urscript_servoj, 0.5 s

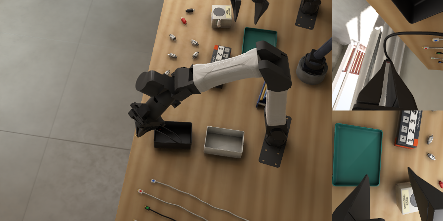R joints 27 -11 129 44 67 93, 265 -78 101, 8 47 -88, 88 39 29, 75. L joints -19 9 106 25 110 28, 458 476 107, 46 52 -72, -79 61 -7, 9. Camera 144 1262 1556, 15 -52 -84, -95 -31 2
servoj([0.4691, -0.1922, 2.2437, 0.7763, 1.1775, 1.6262]) # right
rq_move(0) # right
servoj([-0.3243, 0.1536, 1.8561, 0.4300, 1.9252, 0.4917]) # left
rq_move(225) # left

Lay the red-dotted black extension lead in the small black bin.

servoj([-0.2565, 0.1803, 1.8885, 0.5461, 2.0629, 0.7898]) # left
rq_move(240) # left
